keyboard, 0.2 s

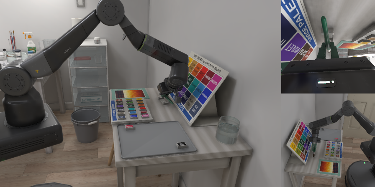R 132 443 1051, -16 70 70, -94 10 -32, 13. Base. Camera 1292, 1 39 92, 100 -2 0

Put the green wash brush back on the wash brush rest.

> f11 w5 x5
